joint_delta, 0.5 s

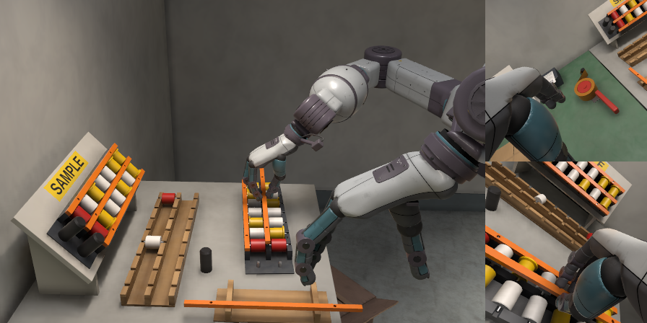R joints 134 70 -104 132 54 -69 66, 645 -263 80, 4 -5 -100, 100 5 4, 7, tips 22 44 153, 34 72 155, 9 72 155. L joints 91 83 -16 130 88 -99 42, 520 398 335, 0 0 -100, -100 0 0, 119, tips 22 14 152, 30 -130 154, 6 -130 154. Torso joints 350. Base. Camera 654 929 726, 4 -91 -42, -100 -4 0

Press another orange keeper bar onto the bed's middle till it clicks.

R482502496500478515501493t501515495i499494498m499492497 B500500500
